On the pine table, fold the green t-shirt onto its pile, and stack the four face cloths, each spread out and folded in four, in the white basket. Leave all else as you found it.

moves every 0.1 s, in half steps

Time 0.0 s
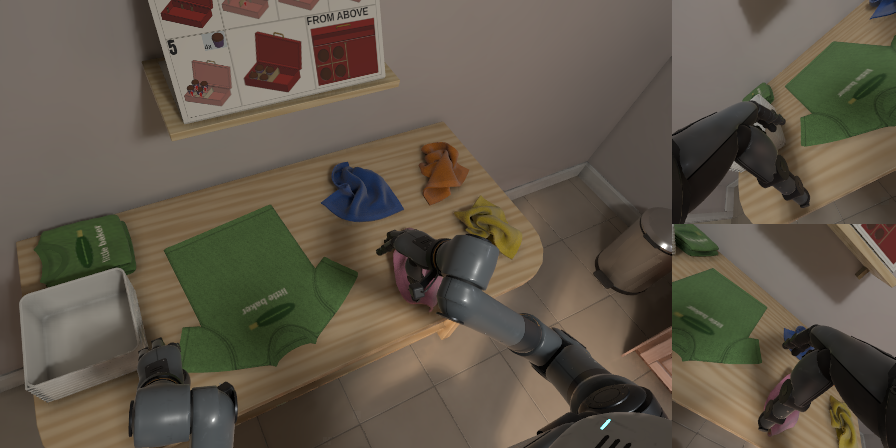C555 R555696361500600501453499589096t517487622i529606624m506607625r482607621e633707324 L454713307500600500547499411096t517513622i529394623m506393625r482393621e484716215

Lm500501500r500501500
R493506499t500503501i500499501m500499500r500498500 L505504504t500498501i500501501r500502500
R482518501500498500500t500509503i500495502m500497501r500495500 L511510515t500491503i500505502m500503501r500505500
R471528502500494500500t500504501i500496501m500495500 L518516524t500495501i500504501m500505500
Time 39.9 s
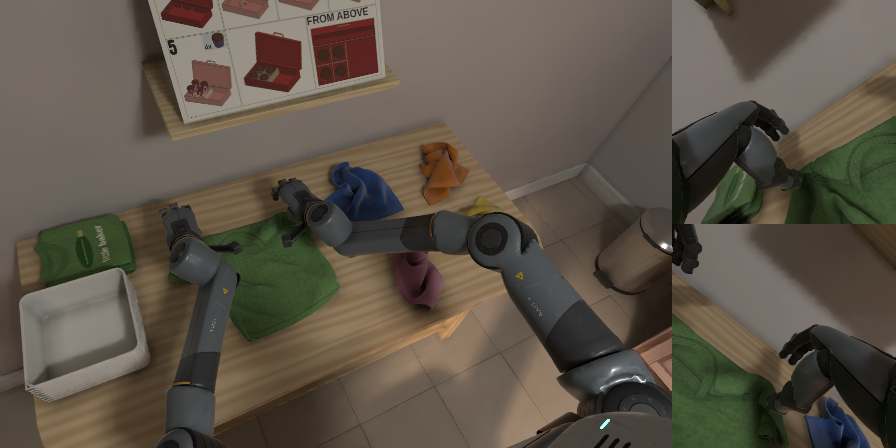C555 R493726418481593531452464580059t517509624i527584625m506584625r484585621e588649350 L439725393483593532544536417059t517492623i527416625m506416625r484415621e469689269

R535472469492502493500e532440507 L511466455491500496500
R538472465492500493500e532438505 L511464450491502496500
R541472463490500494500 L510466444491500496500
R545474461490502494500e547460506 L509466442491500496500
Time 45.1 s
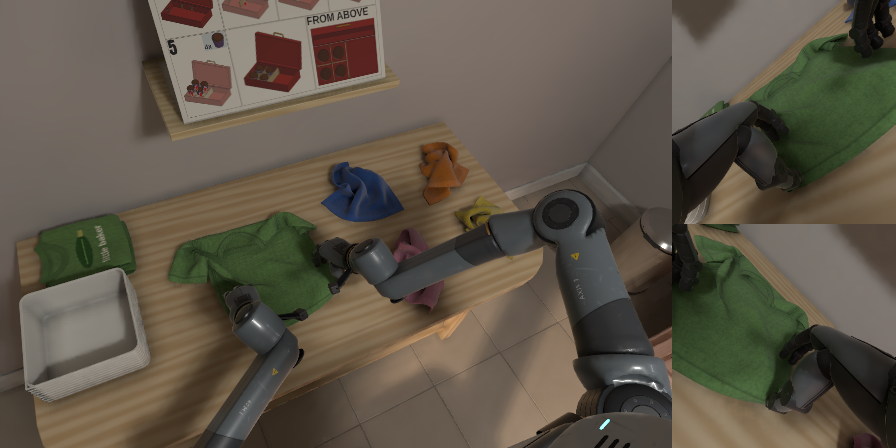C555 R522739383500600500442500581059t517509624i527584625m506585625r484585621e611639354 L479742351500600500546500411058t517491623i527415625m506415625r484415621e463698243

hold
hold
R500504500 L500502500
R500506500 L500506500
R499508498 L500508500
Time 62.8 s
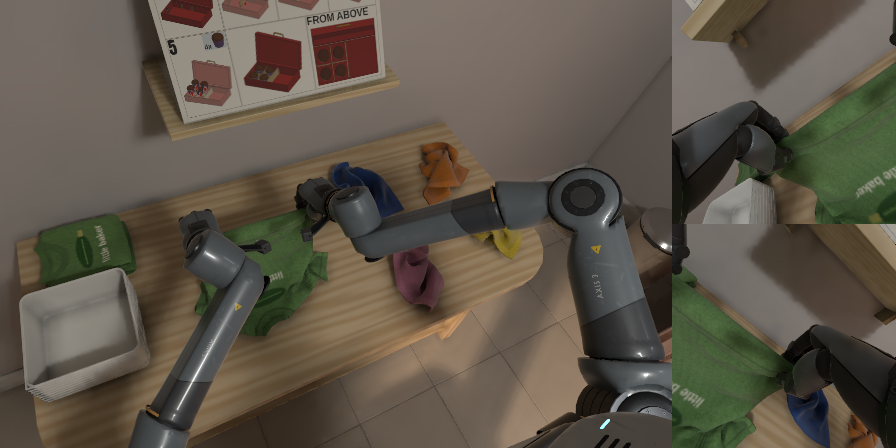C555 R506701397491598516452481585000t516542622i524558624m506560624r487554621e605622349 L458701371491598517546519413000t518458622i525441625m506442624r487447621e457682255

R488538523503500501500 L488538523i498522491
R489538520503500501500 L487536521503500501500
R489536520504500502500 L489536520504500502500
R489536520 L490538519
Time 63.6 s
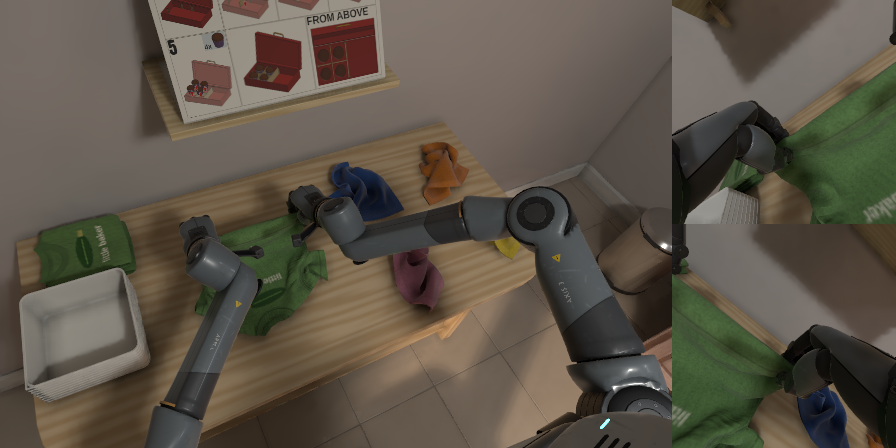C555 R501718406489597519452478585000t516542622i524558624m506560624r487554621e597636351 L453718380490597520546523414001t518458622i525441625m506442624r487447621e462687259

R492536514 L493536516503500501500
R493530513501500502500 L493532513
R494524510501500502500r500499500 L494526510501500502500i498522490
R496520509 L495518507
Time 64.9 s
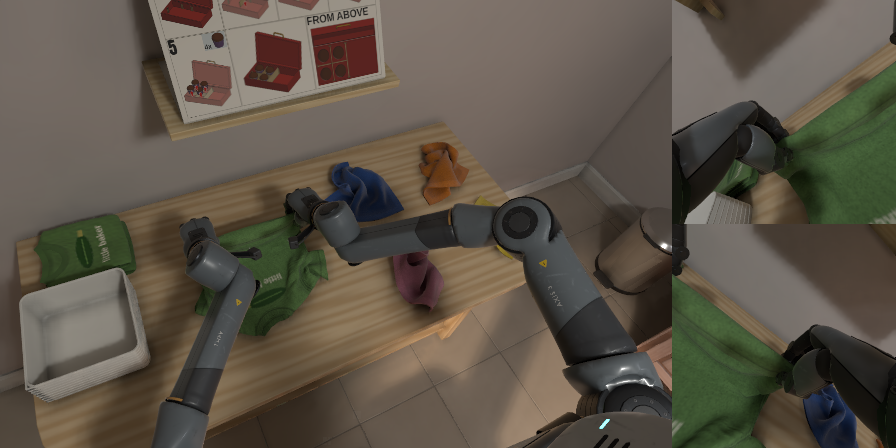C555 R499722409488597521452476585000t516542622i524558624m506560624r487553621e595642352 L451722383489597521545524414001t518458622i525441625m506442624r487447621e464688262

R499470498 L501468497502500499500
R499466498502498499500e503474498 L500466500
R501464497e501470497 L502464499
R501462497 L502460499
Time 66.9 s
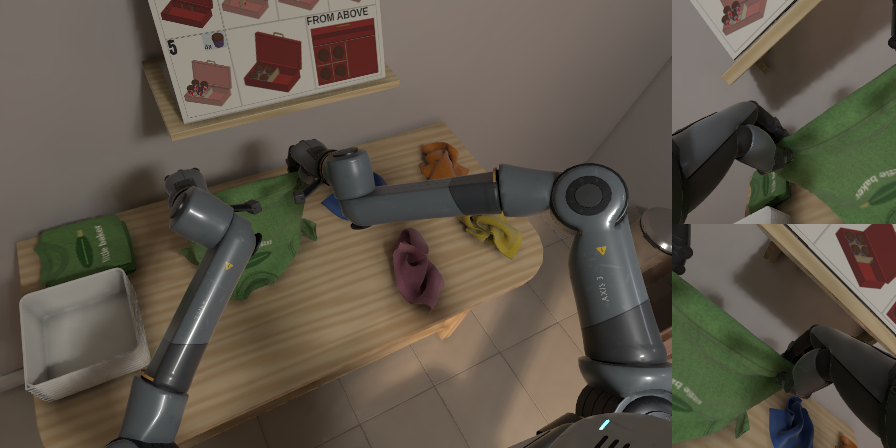C555 R500680405488597522451475584000t516542622i524558624m506560624r487553621e602616346 L453680380489597522546524414001t518458622i525441625m506442624r487447621e457673265

R502462496 L502460496
R500460496503500501500 L502460496
R501460497e504480491 L501460497503500501500
R502462499503500501500e504480491 L501462497
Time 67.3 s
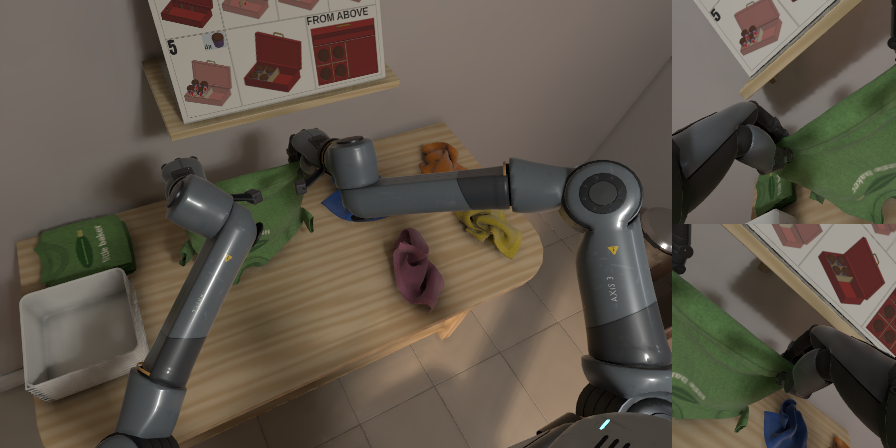C555 R501672405487597523452474584000t516542622i524558624m506560625r487553621e604612345 L453672380488597523545526415000t518458622i525441625m506442624r487447621e457670266

R501466497e505484493 L501466497503500501500
R501470497501500502500e506488494 L501470497
R502476499501500502500 L501476497501500502500
R502482499 L502482499
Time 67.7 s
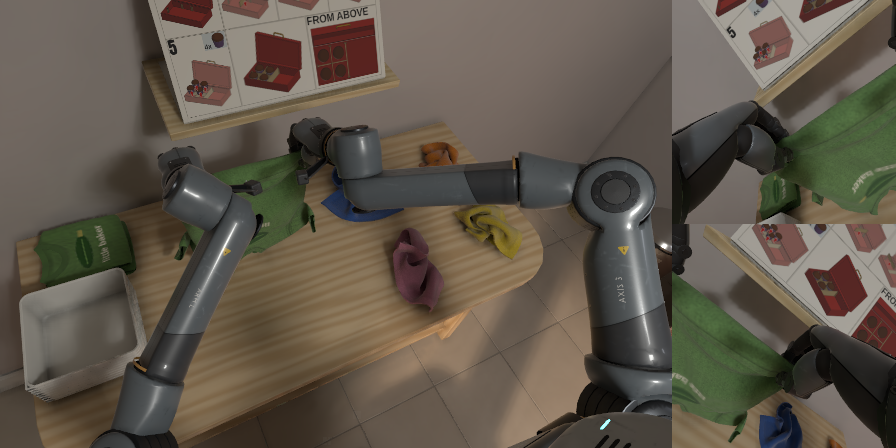C555 R501665405486596524452473583000t516542622i525558624m506560625r487553621e605609343 L454665379487596524545527415000t518458622i525441625m506442624r487447621e457667267

L502490499
R500496500
hold
hold
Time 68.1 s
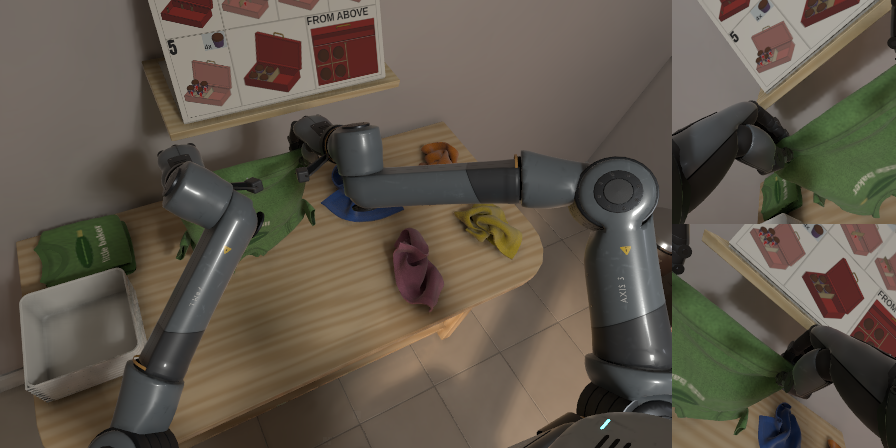C555 R501664405486596524452473583000t516542622i524558624m506560625r487553621e605609343 L454664379487596524545527415000t518458622i525441625m506442624r487447621e457666267

hold
R498500501506500503500 L499500503505500502500
R498500504510500506500 L498500504510500506500
R498502508513500507500 L497502506513500507500
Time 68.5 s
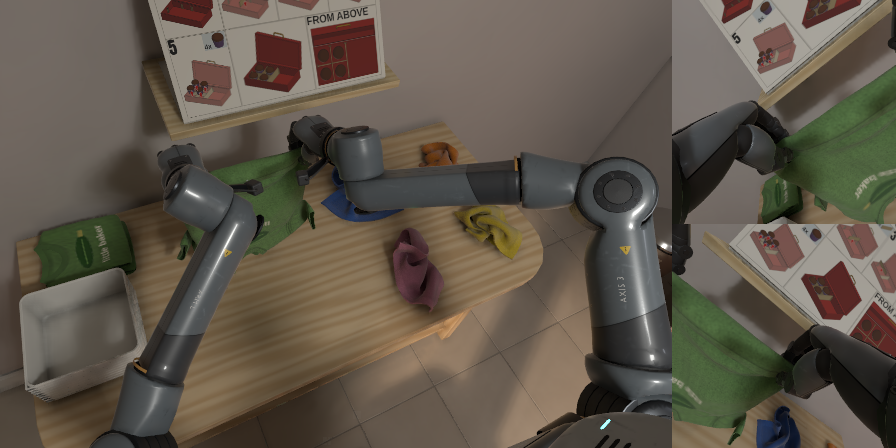C555 R501664405485595527453469582000t516542621i525558624m506560625r487553621e606610344 L453664380485595528545531416000t518458622i525441625m506442624r487447621e456667266

R496502509514500508500 L496502509514502508500
R496504509515500510500m500488495 L494504510517502509500
R494504510518500511500 L494504510519500510500
R494504510520500511500 L494506510519500510500
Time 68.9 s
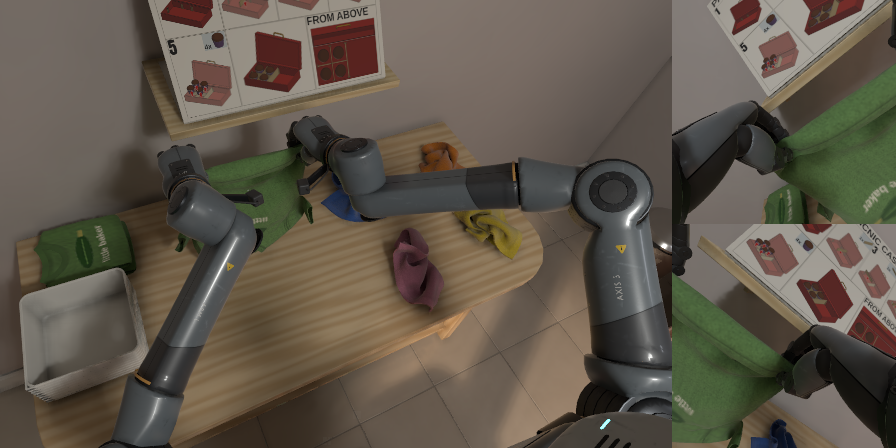C555 R500665408479590538455456578000t516543621i525558624m506560625r487553621e607613346 L452665382480590539542544420000t518458622i525441625m506442624r487447621e456671264

R493504508520500511500e503520510 L495504512520500511500
R493504508519500512500e500520509 L494506510519500510500
R493504508518500511500 L496506509518500508500
R496506509515500510500i498479491 L495506507517500509500
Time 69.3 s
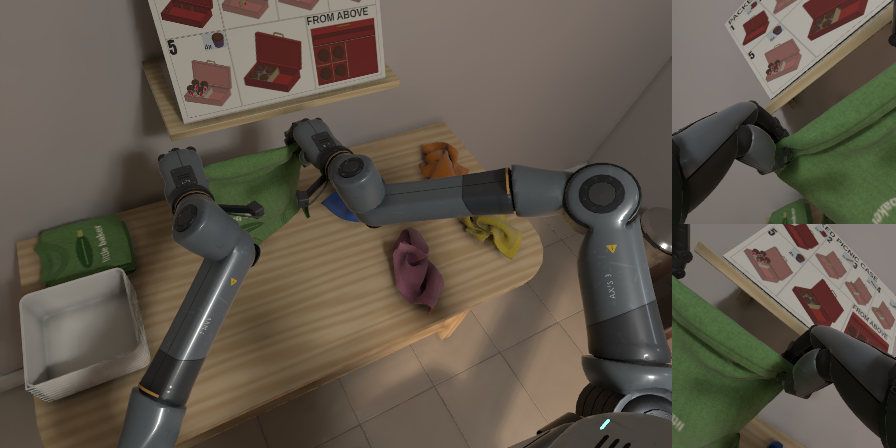C555 R498666410472582550460442571000t516543621i525558624m506561625r487553621e607618348 L451665385474582551538558428000t518458622i525441625m506442624r487447621e457676261

R496506509514500508500 L495506507514500508500
R497506506510500506500 L497506506510500506500
R497506502 L499508503
R500506500 L500510500m500512495
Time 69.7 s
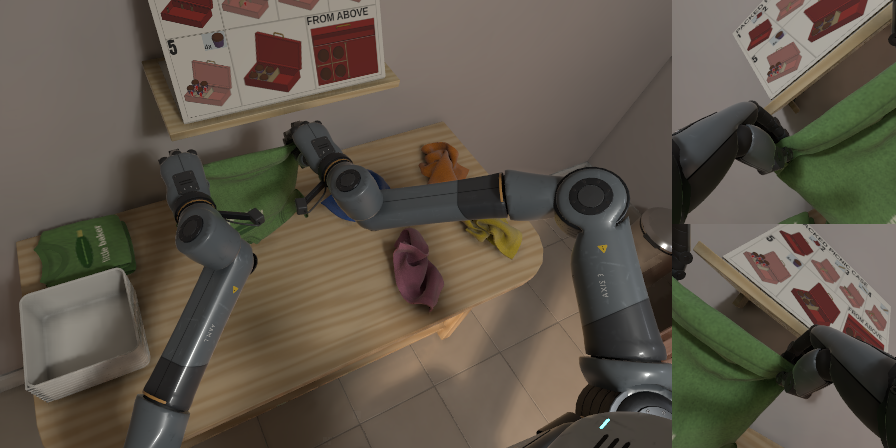C555 R497667412469577556462436567000t516543621i525558625m506561625r487553621e607621349 L450667387470577557536564432000t518458622i525440625m506441624r487447621e458680260

R502510499 L501510497e497500495
R502514496 L502514496
R504518495497500499500 L502516496497500499500t504470484r500501500
R503518494496500498500 L502518495496500498500
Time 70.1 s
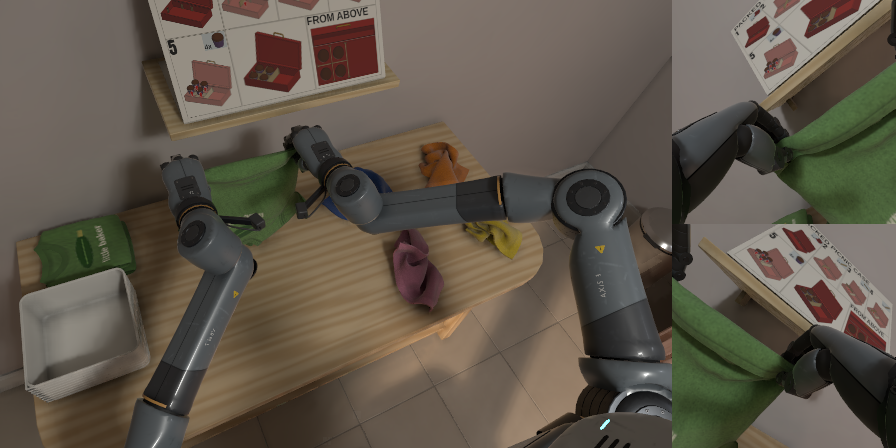C555 R497670411469577555462436567000t516543621i525558625m506561625r487553621e607623350 L450670386470577556536564432000t518458622i525441625m506442625r487447621e457680259

R505518493496500498500 L503518494496500498500
R506516490496500498500 L504516491496500498500
R507514489494500497500 L507514487494500497500
R508514486493500495500e502490496 L509512483492500498500
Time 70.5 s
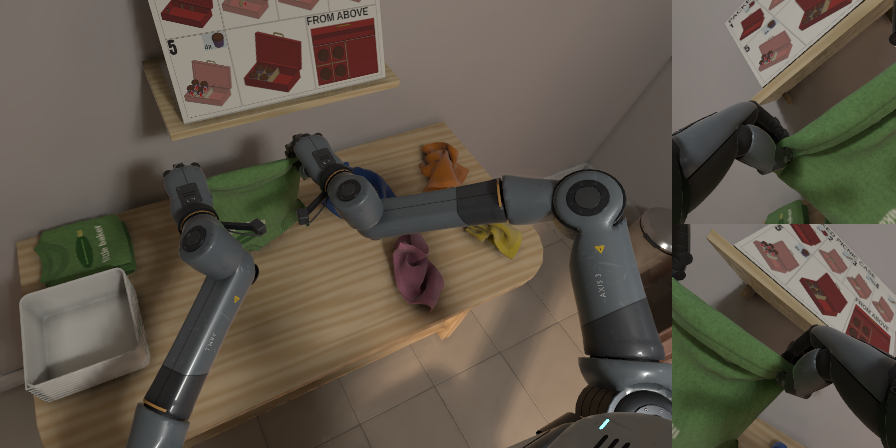C555 R498674409470580553461440569000t516543621i525558625m506561625r487553621e608623350 L451674384472580554537560430000t518458622i525441625m506442625r487448621e457681258

R511514482493500495500e504486495 L511514482491500496500
R511512478493500495500 L510514481491500496500
R511514480490500494500 L511514478493500495500
R511516478490500494500 L512514477490500494500
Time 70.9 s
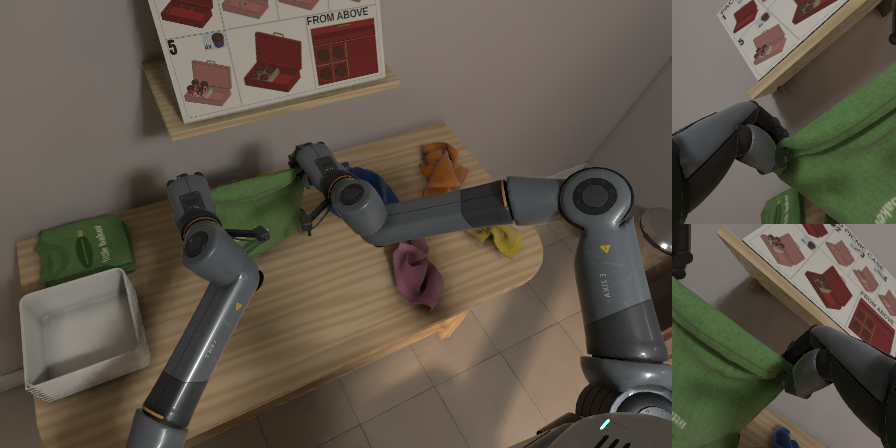C555 R501677405473584548458445573000t516543621i524558625m506561625r487553621e609621349 L453677380475584549539555426000t518458622i525441625m506442625r487448621e456682255

R512516477490500494500 L511516478490500494500
R513518479493500495500 L511518478491500496500
R512520477493500495500 L512522477491500496500
R513524474490500494500 L514522476491500496500
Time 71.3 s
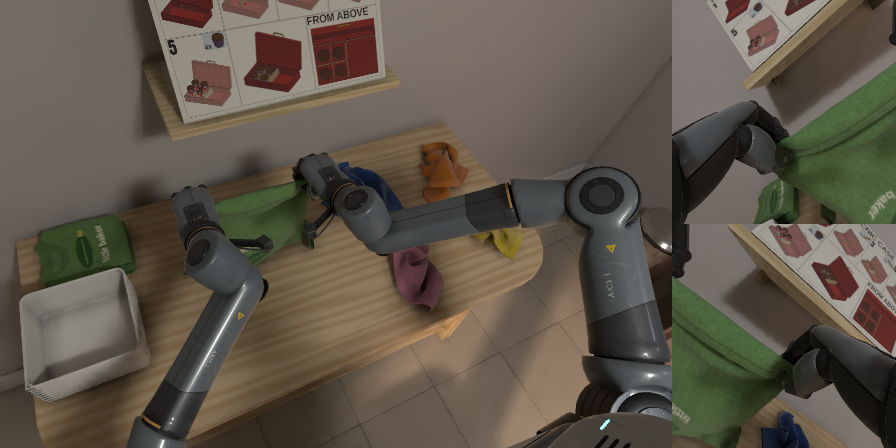C555 R503681400476588542457452576000t516543621i524558625m506560625r487553621e611620349 L456681375478588542541548422000t518458622i525441625m506442625r487448621e456682253

R513524474490500494500e503494498 L514524476493500495500
R516526475493500495500e503494498 L514528476493500495500
R515526473493500495500 L513528474491500496500
R515528473493500495500 L515528473491500496500t504469483e494500481
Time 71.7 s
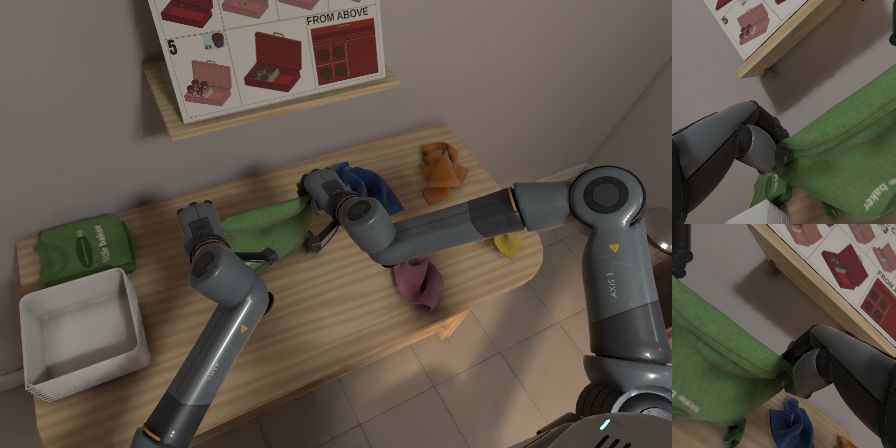C555 R506687394480591536455458579000t516543621i524558625m506560625r487553621e612620349 L459687369481591537542542420000t518458622i525441625m506442625r487448621e455684249

R515530473493500495500 L515528473491500496500
R515530473491500496500 L515530473491500496500
R515530473491500496500 L513530474493500495500
R515528473493500495500 L515528473493500495500
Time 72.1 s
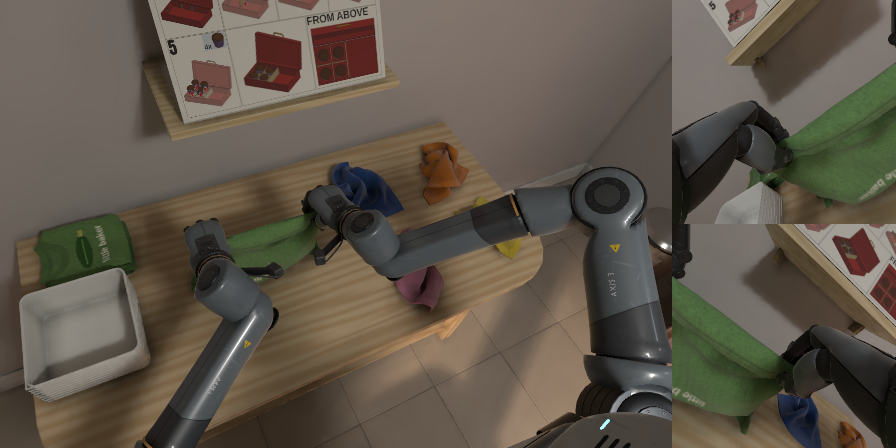C555 R510694388482593531454465581000t516543621i524558624m506560625r487553621e613621349 L462694363483593532544536417000t518458622i525441625m506442625r487448621e455685245

R516530471493500495500 L514530472491500496500
R516534471493500495500e500500500 L516532471491500496500
R517536470490500494500 L517536470491500496500
R516534468490500494500 L516536468493500495500
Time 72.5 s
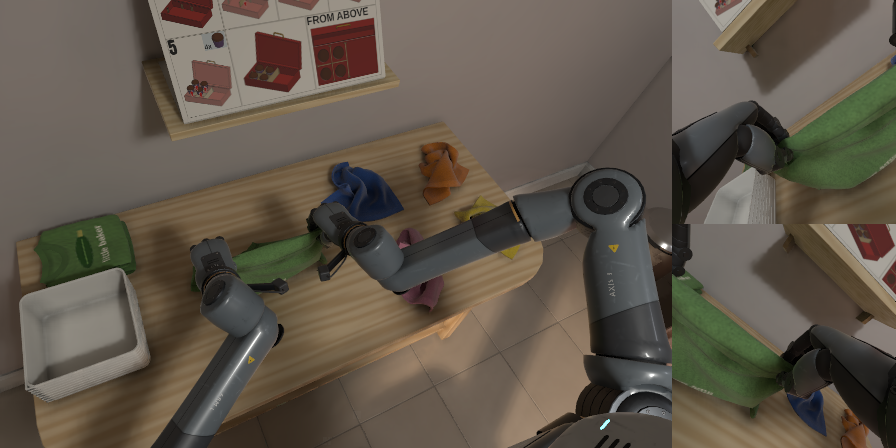C555 R513701382486596525452471583000t516543621i524558624m506560625r487553621e613621349 L466701357486596526545529415000t518458622i525441625m506442625r487448621e455687241

R516536468493500495500 L516536468493500495500
R516536468493500495500 L516536471491500496500
R516534471493500495500 L516534472491500496500
R515530473494500497500 L515532473493500495500
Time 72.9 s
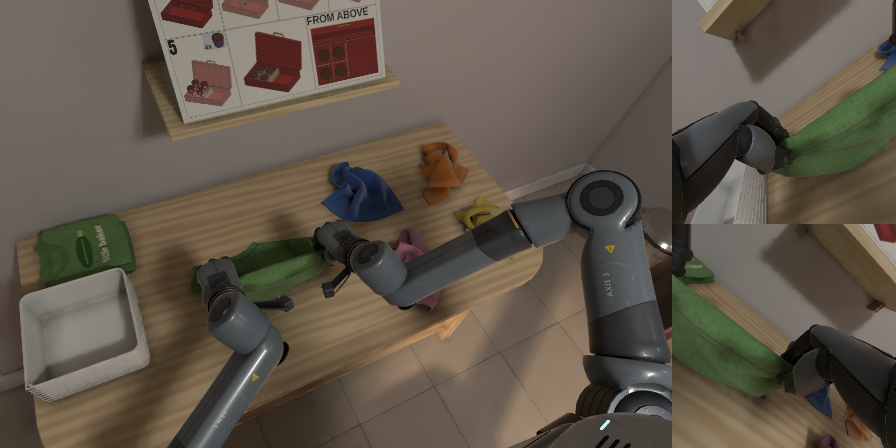C555 R516709375489597520452478585000t516543621i524558624m506560625r487553621e614624350 L469709350490597520546522414000t518458622i525441625m506442625r487448621e456690236

R514528476494500497500e498504501 L512528477494500497500
R511520482t506530484e496502500 L510522481495500498500
R507514484496500498500 L508516486496500498500
R504510491 L504510491
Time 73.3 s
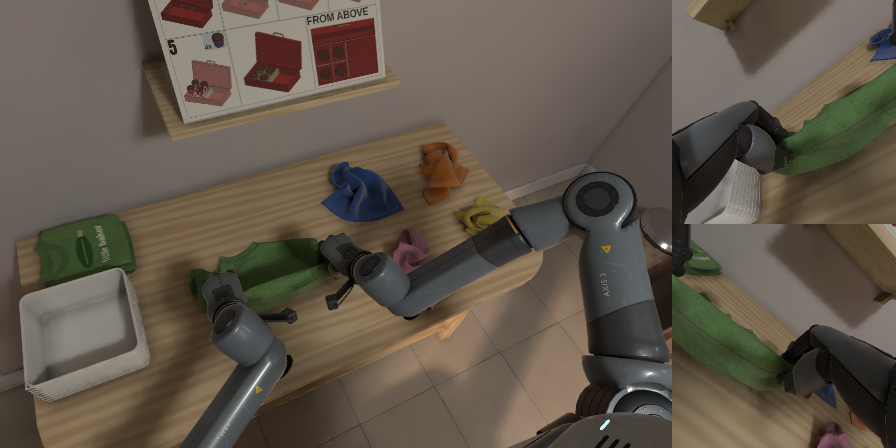C555 R519714370491598516451482585000t516543622i524558624m506560625r487553621e614625351 L472714345492598516546518413000t518458622i525441625m506442625r487448621e456691233

hold
L500498500
hold
hold
R502500499 L502500499
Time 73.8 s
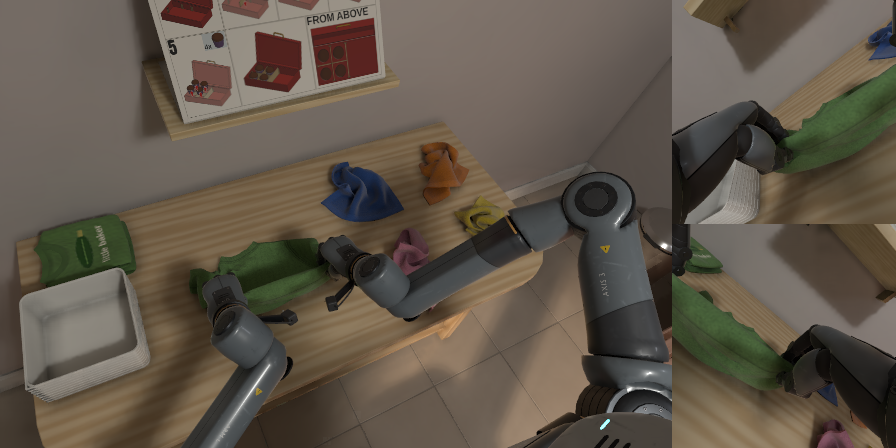C555 R519714370492598516451482585000t516543622i524558625m506560625r487553621e613625351 L472714345492598516546518413000t518458622i525441625m506442625r487448621e456691232

R505506493 L503508494
R508514486497500499500 L507516487497500499500
R511522480495500498500 L511522480495502498500
R514526476494498497500 L514526476494502497500e499498482
